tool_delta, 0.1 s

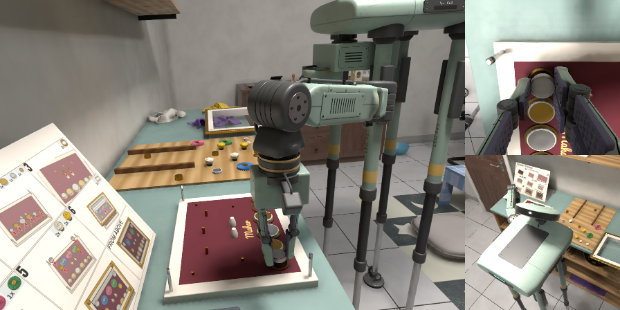R 61 331 425, 0 100 0, -100 0 -9, 25. Base. Camera 383, -2 35 94, 100 5 0

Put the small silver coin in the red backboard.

R499500504500500500494 B500500500
